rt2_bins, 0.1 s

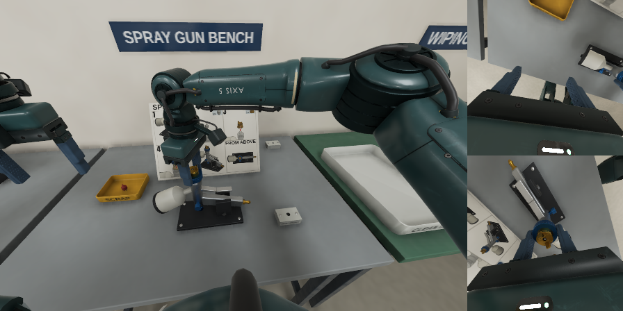R 406 126 178, 0 1 -100, -98 19 0, 44. L 317 362 256, 0 0 -100, 29 -96 0, 91. Base. Camera 117 5 457, 80 4 -60, 5 -100 0

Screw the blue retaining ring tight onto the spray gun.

0 128 128 128 128 128 87 176 128 128 128 128 128 128 45 128 128 128
